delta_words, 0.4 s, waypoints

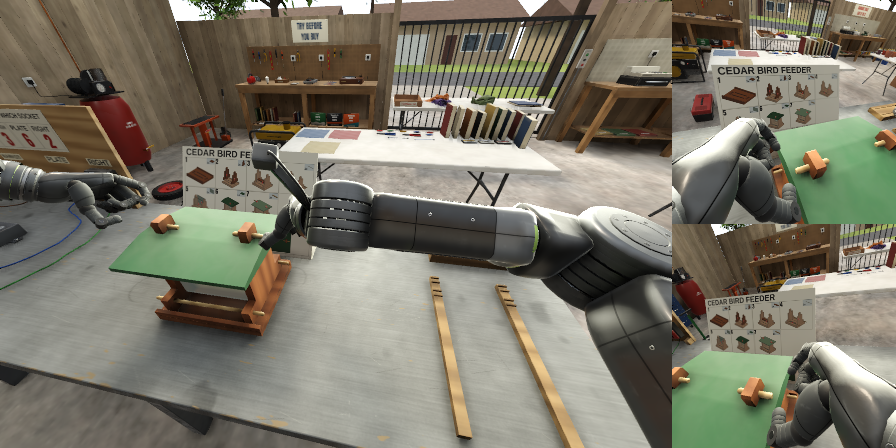R -126 270 344, -72 67 15, 21 0 98, 30, tips 15 16 108, 16 78 107, 6 44 74, -10 40 66, -22 39 59. L -419 267 396, 67 73 -16, -23 0 -97, 30, tips 15 -16 108, 16 -78 107, 6 -43 74, -10 -40 66, -21 -39 60. Base. Head 10 31. Camera 493, -1 60 80, 100 1 0

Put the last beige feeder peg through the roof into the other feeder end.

R right 48 up 35 near 40 tipaway 0 open 1t501499499i500500500m500500500r500501499l501500500 L left 59 up 35 near 21 tipaway 0 open 1t501501499i500500500m500500500r500500500l499500499 B500500500 E499500
